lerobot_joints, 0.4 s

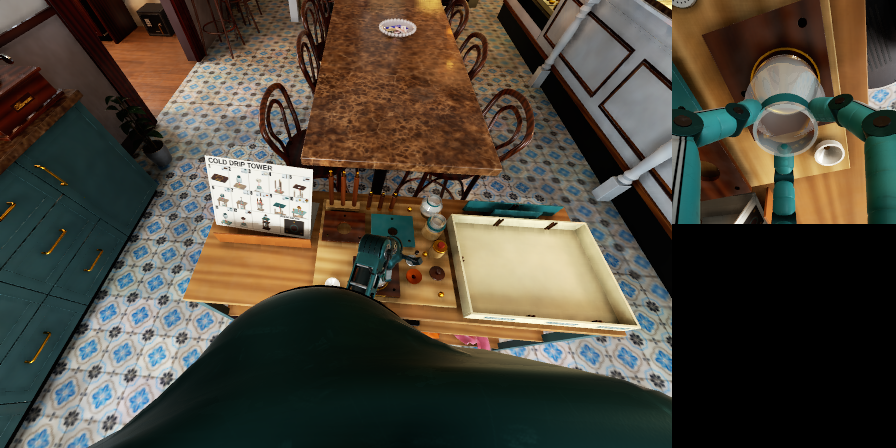R joints 31 1 105 -20 -71 -149, 372 -219 145, 0 0 -100, -47 88 0, 44, tips 0 -29 151, 27 16 152, -26 15 151. Torso joints 826. Base. Head -11 59. Camera 97 -13 925, 51 -10 -85, -19 -98 0
{"j1.pos": 31.1, "j2.pos": 0.9, "j3.pos": 104.7, "j4.pos": -20.4, "j5.pos": -70.8, "j6.pos": -148.6, "grip.pos": 29, "thumb_x.pos": 0.0, "thumb_y.pos": -29.0, "thumb_z.pos": 151.4, "index_x.pos": 27.0, "index_y.pos": 15.6, "index_z.pos": 151.7, "middle_x.pos": -26.1, "middle_y.pos": 15.1, "middle_z.pos": 151.4, "t1.pos": 825.8, "forward.pos": 0.0, "left.pos": 0.0, "turn_left.pos": 0.0, "pan.pos": -10.9, "tilt.pos": 58.6}

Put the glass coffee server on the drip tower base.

{"j1.pos": 31.2, "j2.pos": 0.5, "j3.pos": 101.8, "j4.pos": -20.8, "j5.pos": -67.7, "j6.pos": -147.5, "grip.pos": 20, "thumb_x.pos": 0.0, "thumb_y.pos": -1.9, "thumb_z.pos": 137.9, "index_x.pos": -7.5, "index_y.pos": -4.1, "index_z.pos": 130.3, "middle_x.pos": 7.3, "middle_y.pos": -4.6, "middle_z.pos": 131.0, "t1.pos": 825.9, "forward.pos": 0.1, "left.pos": 0.0, "turn_left.pos": 0.0, "pan.pos": -10.9, "tilt.pos": 58.6}
